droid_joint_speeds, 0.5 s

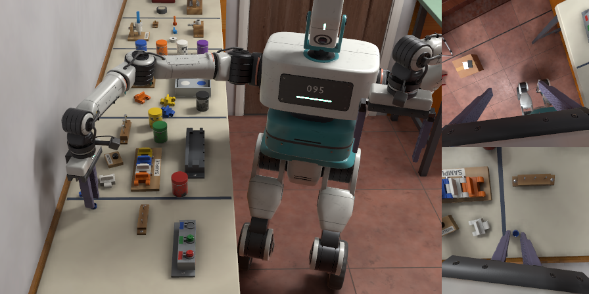R joints 108 61 -112 57 -80 90 -100, 509 -548 32, 0 0 -100, 100 9 0, 28. L joints 149 35 -118 93 136 -98 50, 397 190 264, 0 0 -100, 0 -100 0, 128. Torso joints 220. Base. Camera 1429 26 1008, -77 -18 -61, -24 97 2

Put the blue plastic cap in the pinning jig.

[-0.05, 0.00, 0.00, 0.02, 0.00, -0.05, -0.01, 0.78, 0.00, 0.00, 0.00, 0.00, 0.00, 0.00, 0.00, 0.00, 0.000, 0.000, 0.000, 0.000]
